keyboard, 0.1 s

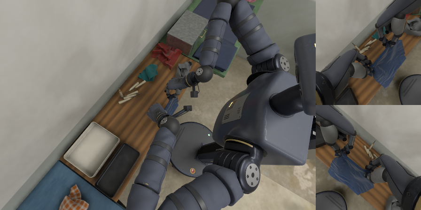R 118 680 329, -2 98 -17, -96 3 29, 0, tips 17 43 124, 24 55 126, 6 54 126, -10 43 56, -22 42 51. L 58 682 226, 16 98 8, 58 -3 -81, 0, tips 17 -44 123, 24 -56 126, 6 -52 124, -10 -43 56, -22 -42 51. Base. Camera 876, 6 92 38, 100 -7 0

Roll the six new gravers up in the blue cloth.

R> f15 L> f14
